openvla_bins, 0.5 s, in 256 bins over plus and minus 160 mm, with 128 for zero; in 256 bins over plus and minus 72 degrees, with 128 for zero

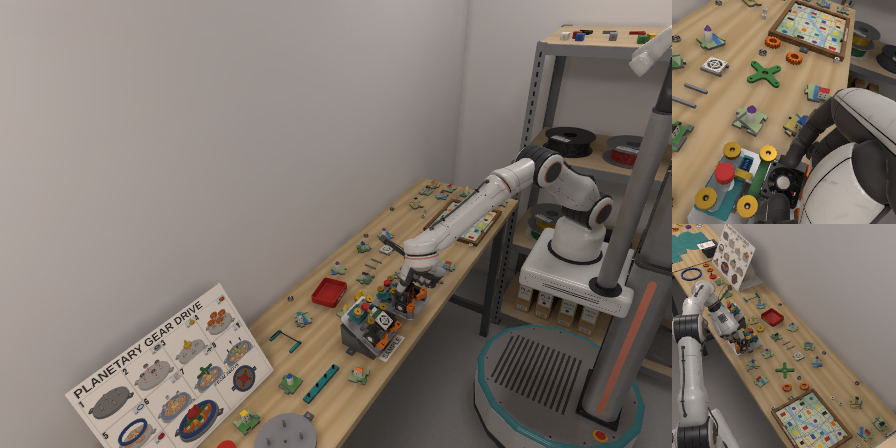R 224 200 1365, -25 74 63, 63 -37 69, 19, tips 24 39 155, 24 94 156, 9 64 88, -14 61 79, -31 60 72. Base. Camera 1004, -8 -84 -54

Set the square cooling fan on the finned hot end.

128 130 129 128 128 128 7 128 128 128 128 128 128 128 128 128 128 128 128 128 128 128 128 128 128
